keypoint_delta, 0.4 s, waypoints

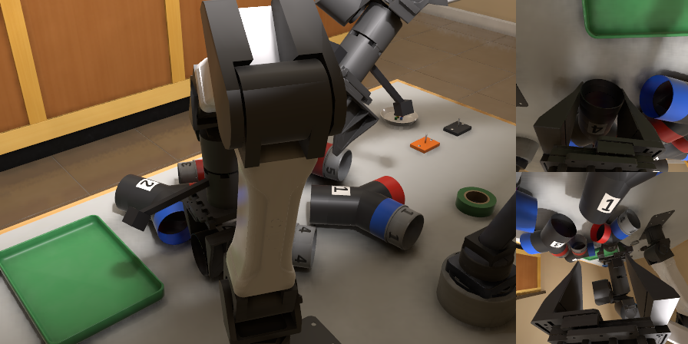R 96 400 742, -59 72 -37, 50 -4 -86, 75. L -78 521 612, 5 100 2, -44 0 90, 61. Camera 545, 0 53 85, 100 0 0

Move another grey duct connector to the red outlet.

R500500500 L500463500504501489496500508
